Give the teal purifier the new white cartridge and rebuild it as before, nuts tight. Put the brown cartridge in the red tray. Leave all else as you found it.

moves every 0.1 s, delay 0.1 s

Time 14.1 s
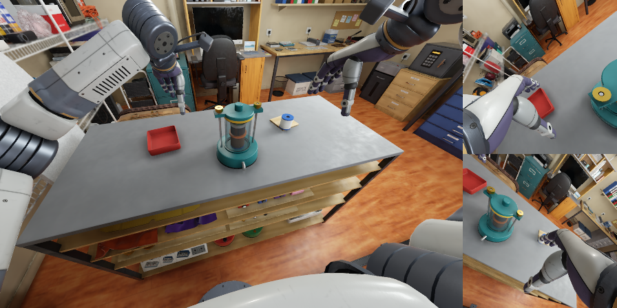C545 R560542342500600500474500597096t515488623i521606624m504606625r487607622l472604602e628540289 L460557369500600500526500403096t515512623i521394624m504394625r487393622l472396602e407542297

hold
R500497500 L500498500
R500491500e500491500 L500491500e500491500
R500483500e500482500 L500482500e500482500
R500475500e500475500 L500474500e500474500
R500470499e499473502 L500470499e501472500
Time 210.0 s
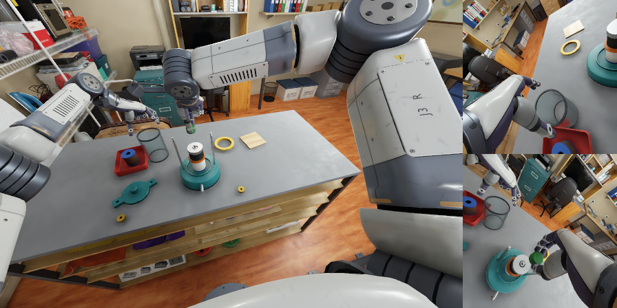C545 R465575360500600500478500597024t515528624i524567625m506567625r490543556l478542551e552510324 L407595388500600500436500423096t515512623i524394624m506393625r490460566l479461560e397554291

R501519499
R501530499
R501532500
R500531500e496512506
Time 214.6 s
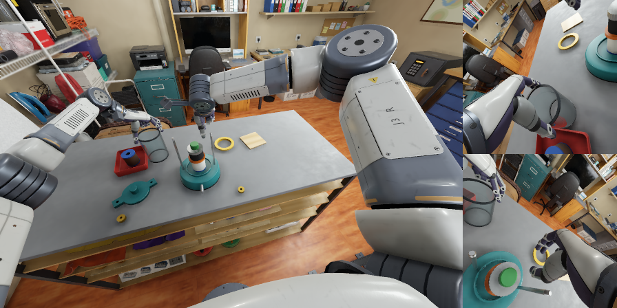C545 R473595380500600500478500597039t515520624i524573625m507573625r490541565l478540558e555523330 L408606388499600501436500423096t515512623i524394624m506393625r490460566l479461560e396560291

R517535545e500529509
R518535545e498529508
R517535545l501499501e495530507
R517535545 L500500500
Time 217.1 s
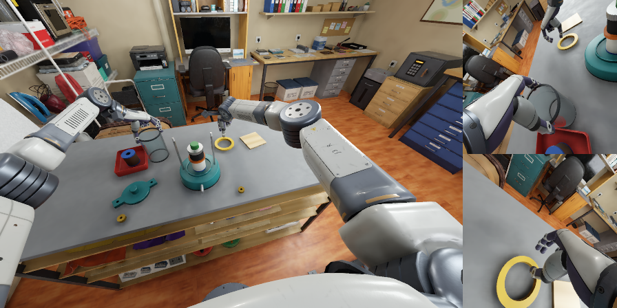C545 R489626421500600500478500597039t515520624i524573625m507573625r490541566l479539560e545556335 L408606388499600501435500424093t515506624i524397625m506398626r490460561l479460555e397560291

Lm500511500r500500497l500500498
hold
Lr500499497l500499498
L500495500
L500487500
L500477500r499499499l500499499
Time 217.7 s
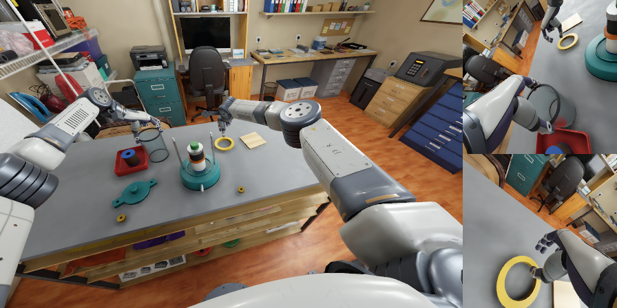C545 R489626421500600500478500597039t515520624i524573625m507573625r490541566l479539560e545556335 L408605388499600500435500424093t515506624i524397625m506398625r490459557l479460552e397559291

L500471500
L500467500
L501467500t500476502r500499499l500499499
Re500500500 L503465499500498500500e498480499
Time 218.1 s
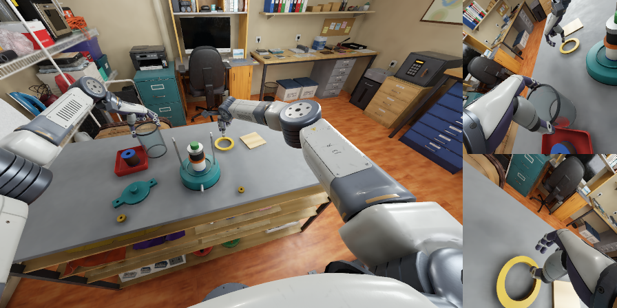C545 R489626421500600500478500597039t515520624i524573625m507573625r490541566l479539560e545556335 L407595388499600501435500424093t515506624i524397625m506398625r490458557l478459551e397554291

L507462496500496500500e492479494
L514456492500492500500e486478489
L523452488500487500500e483479485
L529450486500484500500e485475486
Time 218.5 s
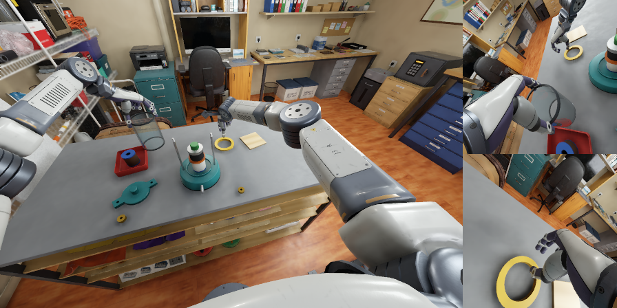C545 R489626421500600500478500597039t515520624i524573625m507573625r490541566l479539560e545556335 L411580386499600501441500419093t515506624i524397625m506398625r490457556l478458551e393546288

R500499500 L531450485500483500500e490472488
L531450485500483500500e495470489
L531449484500482499500e500468493
L531449484500482499500e505467495
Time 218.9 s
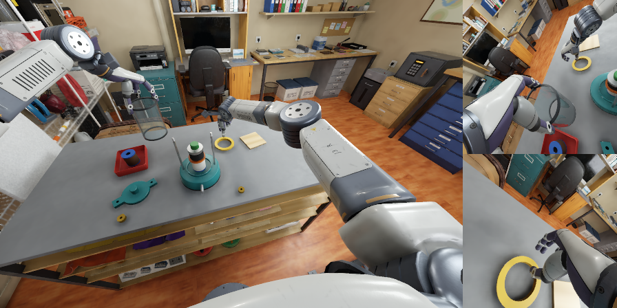C545 R488626421500600500478500597039t515520624i524573625m507573625r490541566l479539560e545556335 L423561381499600501460500408093t515506624i524397625m506398625r490457556l478458551e390535284

L532450484500482500500e511466498
L535454483499482500500e514467498
L541462481499481500500
L546476478500481500500
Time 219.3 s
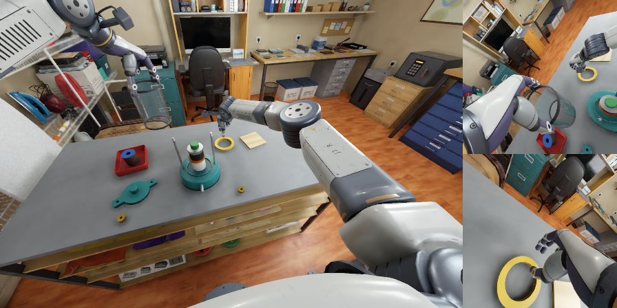C545 R488626421500600500478500597039t515520624i524573625m507573625r490541566l479539560e545556335 L435543374499600500483500401092t515505624i524399625m506398625r490457556l478458551e394522283

L551491475500481500500
L551505474500482500500
L550514475500483500500e519486506
L543517479500485500500e519488506
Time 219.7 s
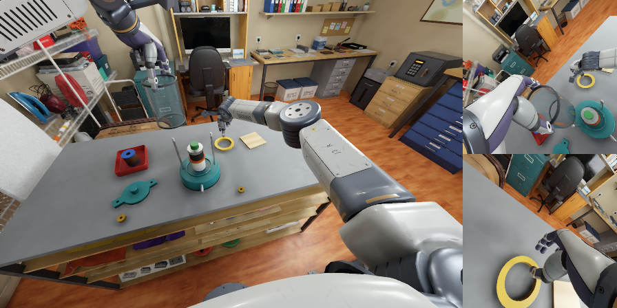C545 R488626421500600500478500597039t515520624i524573625m507573625r490541566l479539560e545556335 L454540365499600500508500400092t515505624i524399625m506398625r490457556l478458551e401516284

L533515484500488500500
L520509490499492500500
L509504495
hold
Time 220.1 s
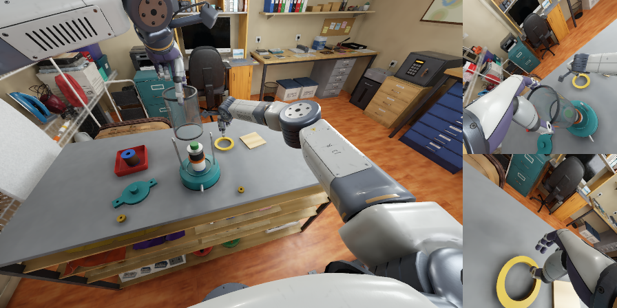C545 R488626421500600500478500597039t515520624i524573625m507573625r490541566l479539560e545556335 L465546360498600500522500402092t515505624i524399625m506398625r490457556l478458551e406513286

hold
hold
hold
hold
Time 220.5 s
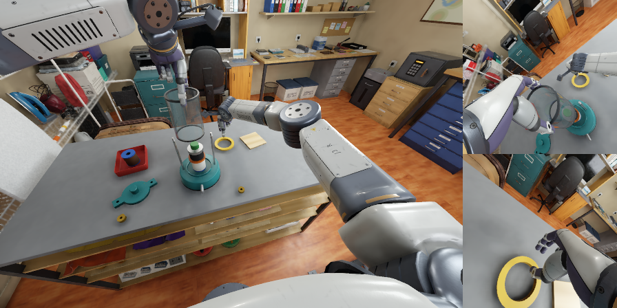C545 R488626421500600500478500597039t515520624i524573625m507573625r490541566l479539560e545556335 L466546359498600499522500403092t515505624i524399625m506398625r490457556l478458551e406513286

Lt502476502i498512502m501512501r500499500
hold
hold
R500510499t500501500m500499500 L501508499502500500500
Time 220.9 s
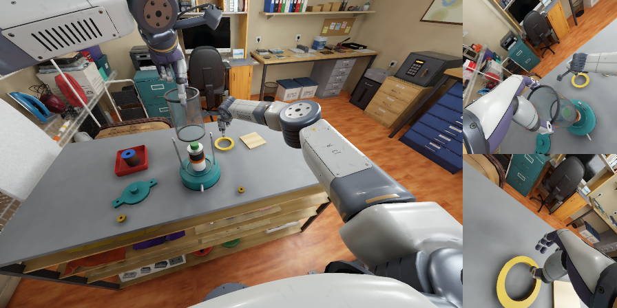C545 R488626421500600500478500597039t515520624i524573625m507573625r490541566l479539560e545556335 L466546359498600499522500402092t516505624i524399625m506399626r490457556l478458551e406513286

R499520499t500508499i500496500m499495499r500500498l500500499 L502518499503500499500
R499527499t500502500i500499500m500499500r500499500l500501500e491515498 L502529499503500499500
R498524500t500509499i500495500m500495499r500500498l500500499e490513498 L501533499503500500500
R500516500t500500501i500498500m500499500r500500501l500500501 L501535498503500500500
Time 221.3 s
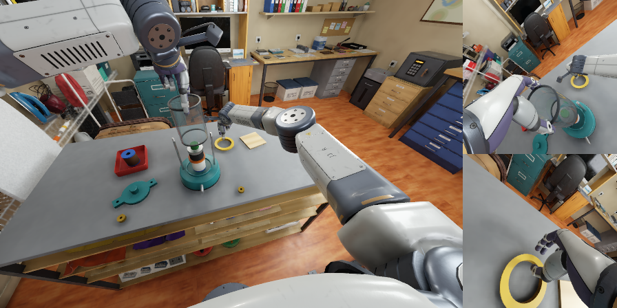C545 R488634420500600500478500597031t515524624i524571625m506570625r490540566l479539559e542561334 L466555359499600503522503403092t516505624i524399625m506399626r490457556l478458551e403517287

Rt500505499i500496499m500496499r500500499l500500499 L501534496503500501500
Rt500497501i500501500m500501501r500500501l500500501 L501535496
Ri500501500 L501535496503500501500t499476502e496512503
L501535497e496513503
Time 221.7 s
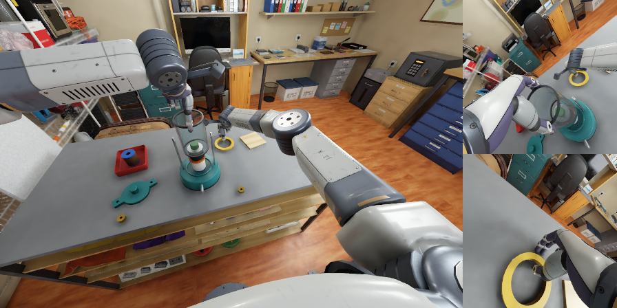C545 R488636420500600500478500597029t515526624i524569625m506569625r490540566l478539560e542562334 L467569358498600507522507403092t516505624i524399625m506399626r490457556l478458551e401523288

L500534497503500500500e497513503
L500535497503500500500e497516504
L501534497503500501500e498515504
L501531497502500501500e499514504
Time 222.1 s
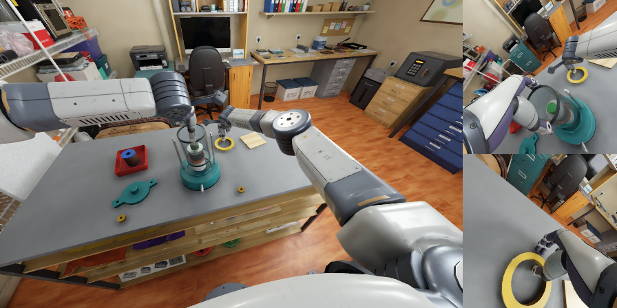C545 R488636420500600500478500597030t515524625i524569625m506569626r490540566l478539560e542562334 L467582357497599511522511403092t515505624i524399625m506398626r490457556l478458551e399529289

L501526498502500500500e501512504
L501518498
L500512498
L500506498499500500500
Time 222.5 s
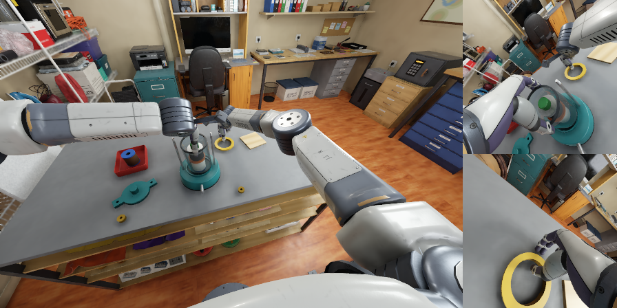C545 R488636420500600500478500597030t515524625i524569625m506569626r490540566l478539560e542562334 L467590357498599513522513403092t514505624i524399625m506398626r490457556l478458551e399533290

L500504497498500500500
L500504501495500499500t502476502i499512502
L500505506493500499500
L500507509492500498500
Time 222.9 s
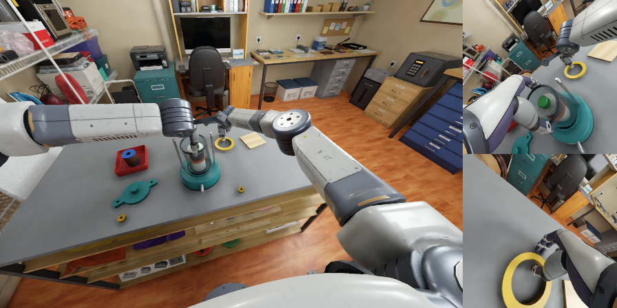C545 R488636421500600500478500597030t515524625i524569625m506569626r490540566l478539560e542562334 L466591358498600509523509403092t514504625i524398625m506397626r490457556l478458551e399533291

L500508509493501499500
hold
Lt504477502m500513501
hold
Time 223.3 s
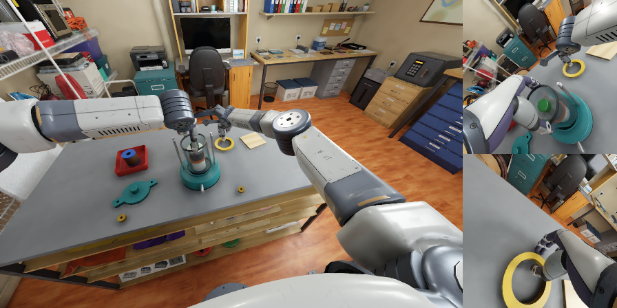C545 R488636421500600500478500597030t515524625i524569625m506569626r490540566l478539560e541562334 L466591360499600504522504403092t514505624i524398625m506398626r490457556l478458551e400534292

hold
hold
hold
R500502502
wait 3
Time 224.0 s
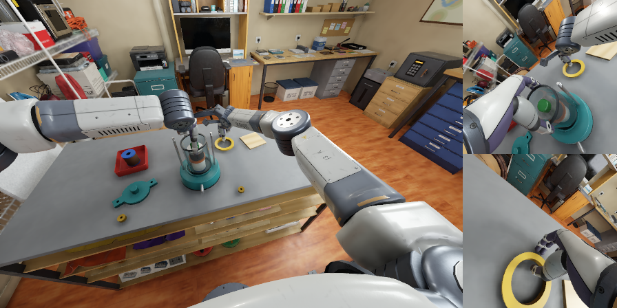C545 R488636421500600500478500597030t515524625i524569625m506569626r490540566l478539560e541562334 L466591360499600504522504403092t514505624i524398625m506398626r490457556l478458551e400534292

Rt500506500i500496501m500494500 L500497501t503479502i499512503m500512501
L500487501t503481502i499511503m500511501
Rt500506500i500495500m500494500 L500474501t502483502i499510503m500510501
Rt500505500i500493500m500494500 L501464500t500484502i499509502m501509500e501481495
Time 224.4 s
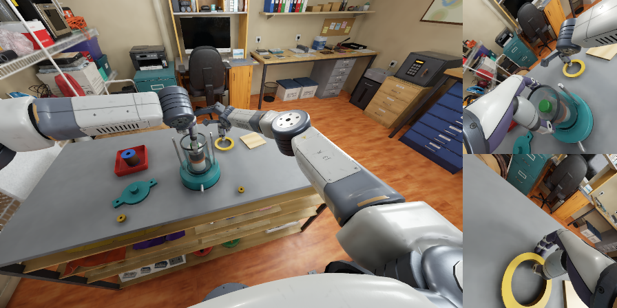C545 R488636421500600500478500597020t515530625i524566626m506564626r490540566l478539560e541562333 L466587359499600502522503403092t517505625i524398625m505398626r490457556l478458551e400532290

Rt500505500i500493500m500494500 L501460499t499484502m501508500e503479495
Rt499505500i500494500m500494500 L501461499t499485502e503480495
Rt499505499i500493499m500494499 L500462500i499508502e503482495
Rt500500499i500493499m500499499 L500462500t499485502m501507501e503483495
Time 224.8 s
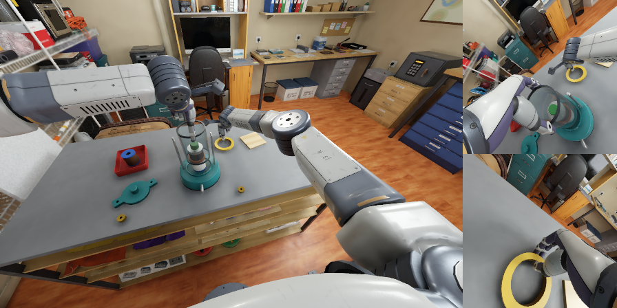C545 R488636421500600500478500597010t515533625i524558626m507558626r490540566l478539560e541562334 L466573360499600502522503403093t516506624i524399625m506399626r490457556l478458551e401525289

Rt500503499i500498499m500498499 L500462500e504483495
Rt501509498i499498499m500496499r500500499l501500499 L500462500e505484496
Rt501515496i499497498m499494498r500500497l501500497 L500462500e505484495
Rt502516495i498494498m499493497 L500463500m500507500e506484496
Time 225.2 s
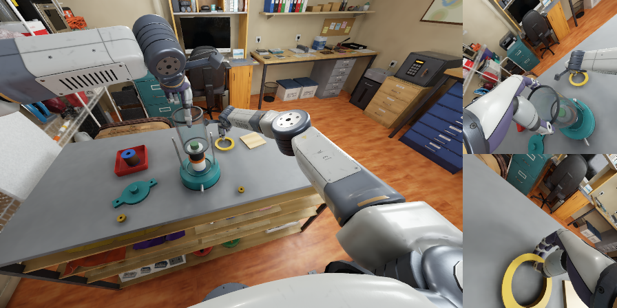C545 R488636421500600500478500597009t515534625i524558626m507557626r490540565l479539559e541562334 L466558360499600502522503403093t515506624i524398625m506398626r490457556l478458551e403518287

Rr500500497 L500467500e506486496
R500498500i498493498m500492497r500500497l501500497 L500471500e505488497
R500491500t501514496 L500482500e504493498
R500481500r500500497
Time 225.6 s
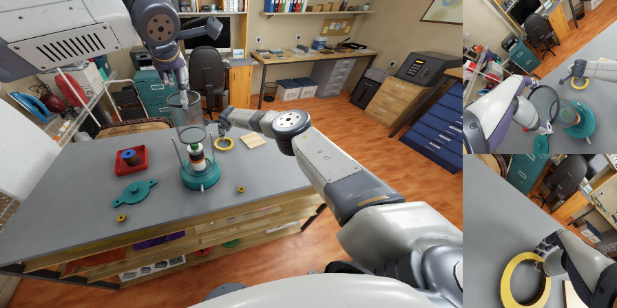C545 R488635421500600500478500597008t516535624i523558626m507557626r490540561l479539555e542561334 L466547360499600503522503403093t515506624i524398625m506398626r490457556l478458551e405514286

R500470500r500500497l500500498
R499462500
R500463500m499493496r500501497l500500498
R500471499
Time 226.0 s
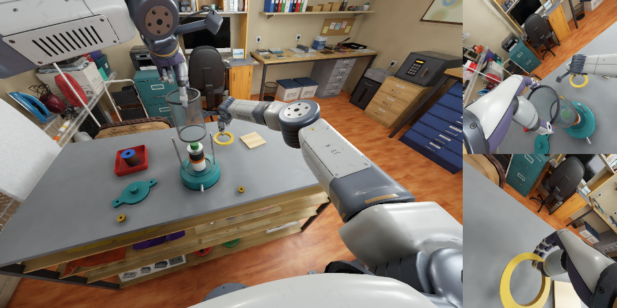C545 R488622421500600500478500598008t515534625i523557626m507557626r491540558l479539553e545554335 L466547360499600502522503403093t515506624i524398625m506398626r490457556l478458551e405514286

R500484499
Rt500514495m500494497r499501499l500501499
hold
R500500500
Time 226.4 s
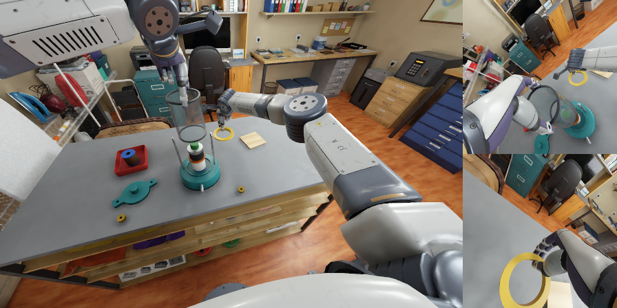C545 R488618421500600500478500597008t515534625i523557626m507557625r490541557l479540552e546551335 L466547360499600502522503403093t515506624i524398625m506398626r490457556l478458551e405514286

Rr500501499l500501499 L500499499
hold
hold
R500499499 L500499499i500507501
hold
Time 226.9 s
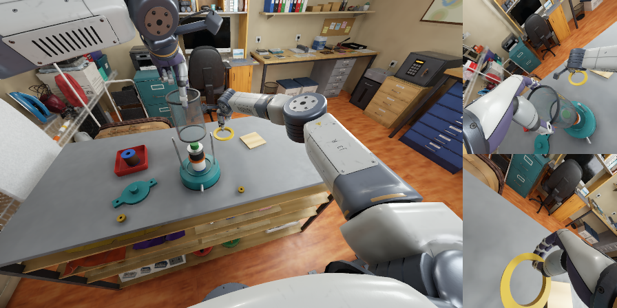C545 R488618421500600500478500597008t515534625i523557626m507557626r490542556l478541551e546551335 L466547359499600502522503403093t515506624i524398625m506398626r490457556l478458551e405514286

hold
hold
L500508499t499483502i499508502m501509500
R500500499 L500517499500499501500t500477502i499511502m501511500
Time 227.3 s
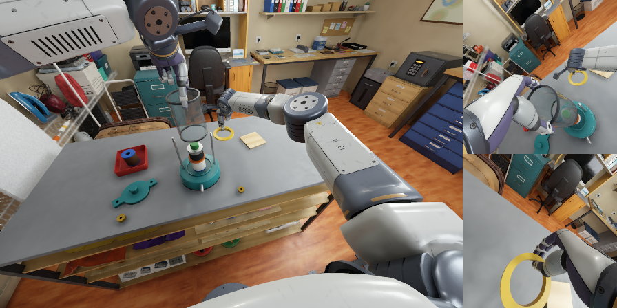C545 R488618420500600500478500597008t515534625i523557626m507557626r490542556l478541551e546551335 L466547359499600502522503403092t515506624i524399625m506398626r490457556l478458551e405514286

L501527499t500476502m500512501
L501531499501499501500
L501534497502500501500e495511503
L500534496503500501500i499511502m500512500e494511502
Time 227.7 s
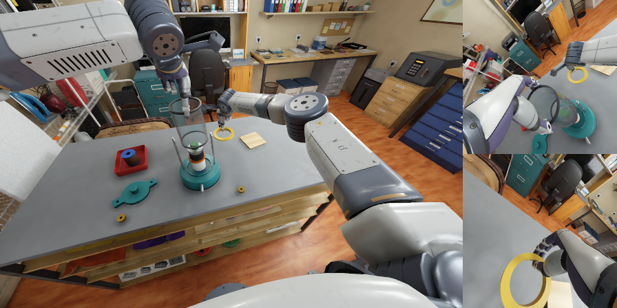C545 R488618420500600500478500597008t515534625i523557626m507557626r490542556l478541551e547551335 L467558359498600503523504403092t514505624i524399625m506398626r490457556l478458551e403518287

L500533496503500501500e494511502
L500534497502500501500e495514503
L501533497502500501500e496515504
L501534497503500501500e497515504
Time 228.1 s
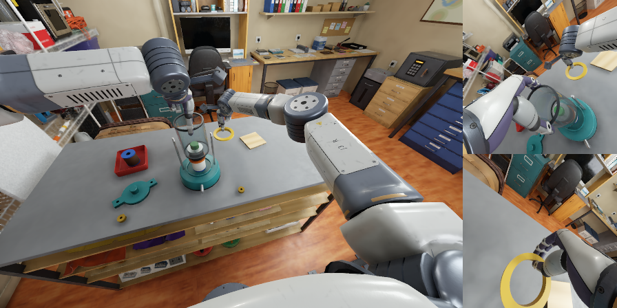C545 R488618420500600500478500597008t515534625i523557626m507557626r490542556l478541551e547551335 L466571358496600506523507403092t514505624i524399625m506398626r490457556l478458551e401524288

L501534497e497514504
L501534497503500500500e498515504
L501529497e499514504
L501525497502500500500t502476502e499512503
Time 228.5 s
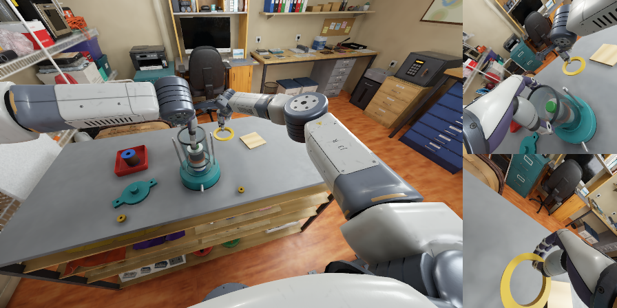C545 R488618420500600500478500597008t515534625i523557626m507557626r490542556l478541551e547551335 L467584357496599510523511403092t514505624i524399625m506398626r490457556l478458551e400529290

L500517498
L501511498
L501505498
L501504497498500500500
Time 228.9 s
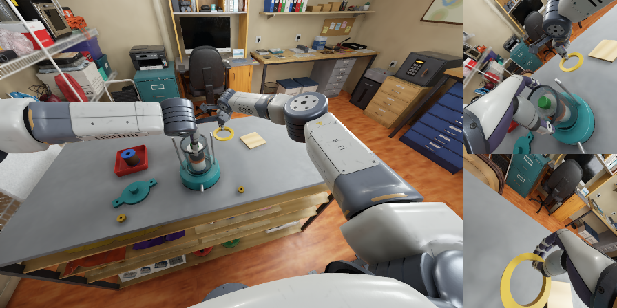C545 R488618420500600500478500597008t515534625i523557626m507557626r490542556l478541551e547551335 L467590356496599512523512403092t515505624i524399625m506398626r490457556l478458551e400531291

L500505501495500499500
L499506506493501499500
L499507509492501498500t501478502i499513503m501514501
L499508509493501499500
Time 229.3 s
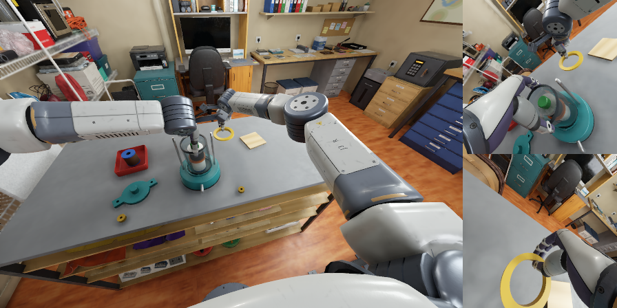C545 R488618420500600500478500597008t515534625i523557626m507557626r490542556l478541551e547551335 L466591358497600507523507403092t515504625i524398625m506397625r490457556l478458551e401532291

hold
hold
hold
L500507500
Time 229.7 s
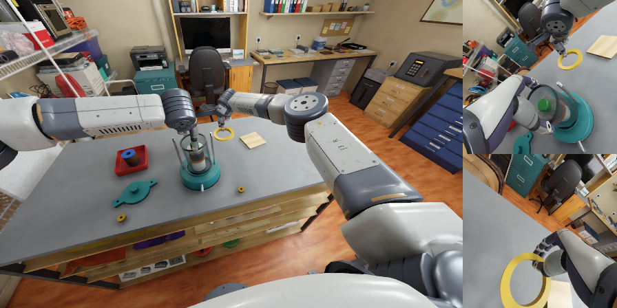C545 R488618420500600500478500597008t515534625i523557626m507557626r490542556l478541551e547551335 L466591360498600503523504403092t514505625i524398625m506398626r490457556l478458551e401533292

hold
L500501500
L500492500
L501480500
L501468500e502482496
L500462499e502479495
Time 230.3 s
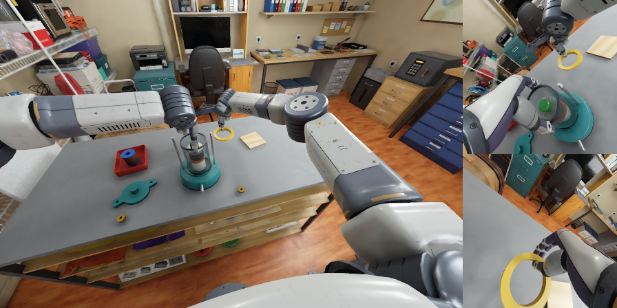C545 R488619420500600500478500597008t515534625i523557626m507557626r490542556l478541551e547551335 L466587359498600502522502403092t515505625i524399625m506398626r490457556l478458551e401530290

L500461499e503480495
L500462500e503483495
L500462501e503483495
L500462501e504483495
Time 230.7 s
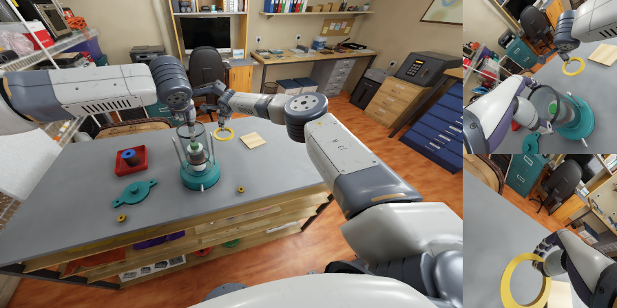C545 R488618420500600500478500597008t515534625i523557626m507557626r490542556l478541551e547551335 L466573359498600502523502403092t516505625i524399625m506398626r490457556l478458551e402523289

L500462499e504483495
L500462499
L500462500
L500464500
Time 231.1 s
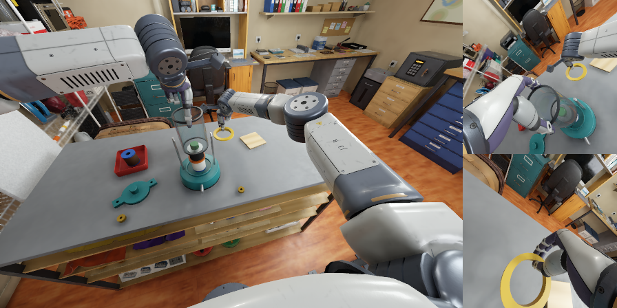C545 R488618420500600500478500597008t515534625i523557626m507557626r490542556l478541551e547551335 L466558359498600502523502403092t516505625i524399625m506398626r490457556l478458551e404517287

L500468500
L500477500
L500488500
hold
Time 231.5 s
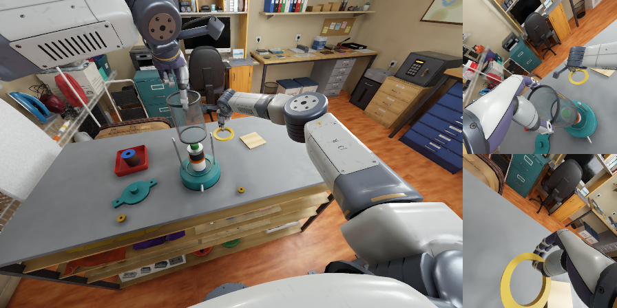C545 R488618420500600500478500597008t515534625i523557626m507557626r490542556l478541551e547551335 L466548359498600502522502403092t516505625i524399625m506398626r490457556l478458551e406514286

L500499500
hold
hold
hold
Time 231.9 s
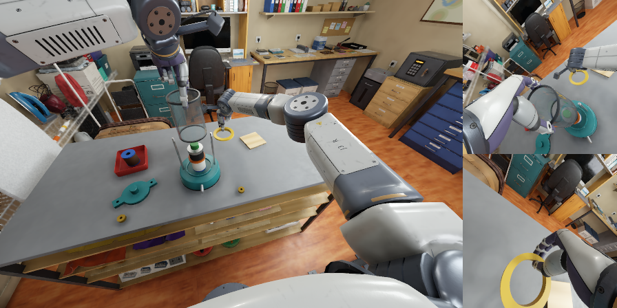C545 R488619420500600500478500597008t515534625i523557626m507557626r490542556l478541551e547551335 L466547359498600502522502403092t516505625i524399625m506398626r490457556l478458551e406513286

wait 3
L500500500
hold
hold
L499508500499499501500
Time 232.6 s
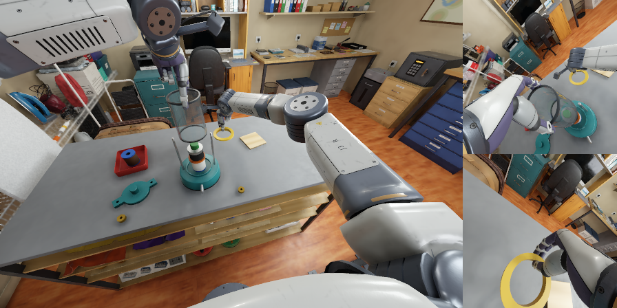C545 R488618420500600500478500597008t515534625i523557626m507557626r490542556l478541551e547551335 L466547359498600502523502403092t516505625i524399625m506398626r490457556l478458551e406514286

L499518500e500504502
L500528500500500502500e498507503
L501531499e496509502
L501533497502500501500
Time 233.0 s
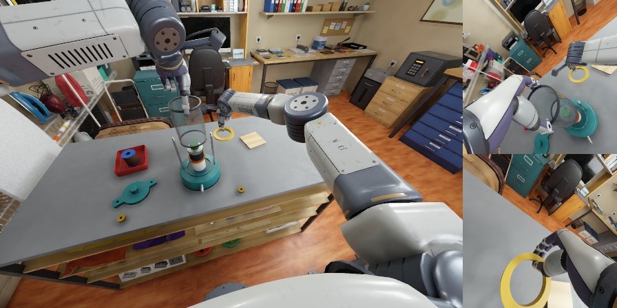C545 R488618420500600500478500597008t515534625i523557626m507557626r490542556l478541551e547551335 L466556359496600502523503403092t516505625i524399625m506398626r490457556l478458551e405516287

L500533496502500501500
L501534497503500501500
Rt499514496i500494498m499494498r500501500l500501500 L501534497503500501500t500477501
L501534497503500501500
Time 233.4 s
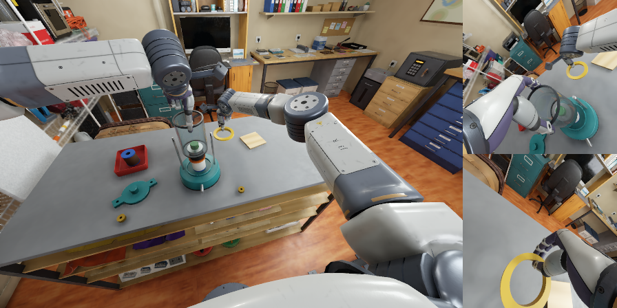C545 R488618420500600500478500597008t515534625i523557626m507557626r490542556l478541551e547551335 L466569358494600505523506403092t516505625i524399625m506399626r490457556l478458551e403521289

L501533497503500500500e496513503
L500534497503500500500e497514504
L500533496e498513504
L501530497502500501500
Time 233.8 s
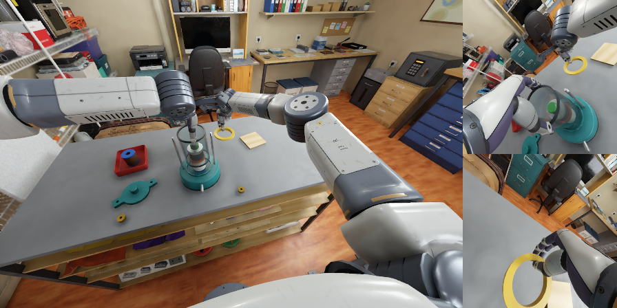C545 R488618420500600500478500597008t514535625i524557626m506558626r490543556l478542551e547551335 L467583358494599508523510403092t515505624i524399625m506399626r490457556l478458551e401527290

L501525497502500501500
L501518498
Rt501514495 L500511498
L500505498499500500500
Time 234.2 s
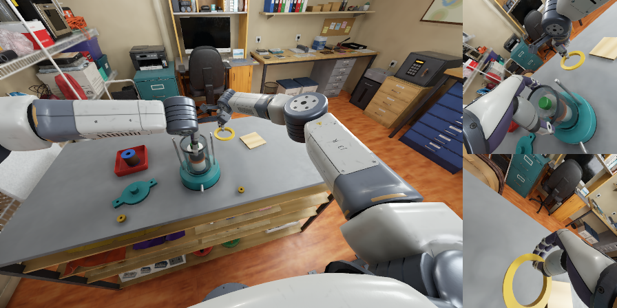C545 R488619420500600500478500597008t514535625i524557626m506558626r490543556l478542551e547551335 L467591357493599510523512403092t515505624i524399625m506399626r490457556l478458551e401531291

L501503497498500499500
L500502502496500499500
L499503506494500498500
L498504509493500498500
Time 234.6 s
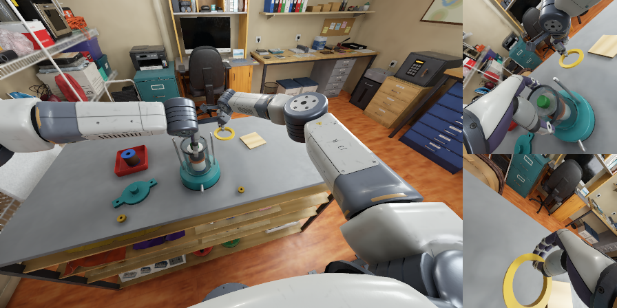C545 R488618420500600500478500597008t514535624i524557626m506558626r490543556l478542551e547551335 L467592357494600506523507403092t515505624i524399625m506398626r490457556l478458551e402532292

Rt502514496 L498504509494500498500
hold
L500502502498500500500
hold
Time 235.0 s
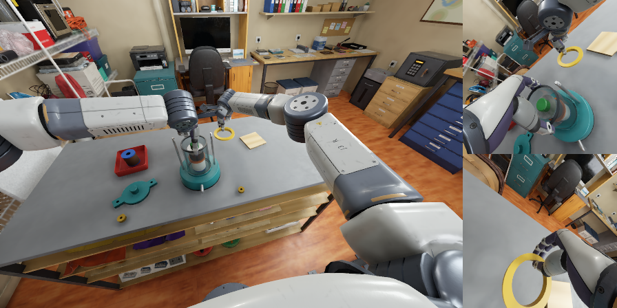C545 R488618420500600500478500597008t514535625i524557626m506558626r490543556l478542551e546551335 L466593360496600501523502403092t515505624i524399625m506399626r490457556l478458551e402533293

hold
R500491501 L499502501t500482503i499508502m500509501
R500479500e501485501 Lt500494501i500503500m500503500
R498463497 Lt500501500i500499500m500499500
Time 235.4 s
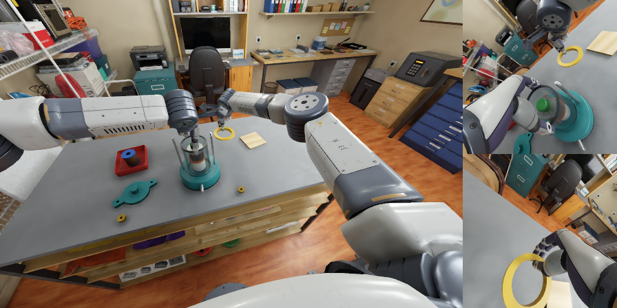C545 R488615420500600500478500597008t514535625i524557626m506558626r490543556l478542551e547549335 L466593360496600501523501403093t515507624i524399625m506399626r490457556l478458551e402533293

R496455493 L499500501t500502500i500496499m500496500
R494448489 L500492500t500504499i500496499
R492445485499499499500 L500482500t501505499i500497499m500497500r500502503l500502503e501488497
R491444482e506465494 L500473500r500501503l500501503e500484494
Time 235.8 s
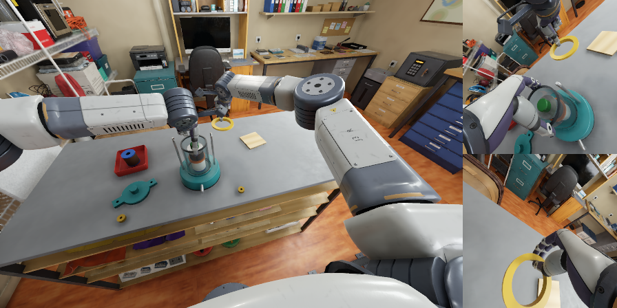C545 R486596416500600500478500597008t514535625i524557626m506558626r490543556l478542551e550538334 L466590360496600500523501403096t515511623i524395624m506395626r490457556l478458551e403531292

R489445479t503514495m499492496e504465492 L496470498500501500500t500502500r500502507l501502506e497484493
R486450473500500500500e505466491 L483473493500505500500i499500500r500501504l500501503e482488485
R483457466e505469491 L468480488500509500500l501502504
R478469458i498493497m500494497e505472490 L454493483500513499500r500500502l501501503
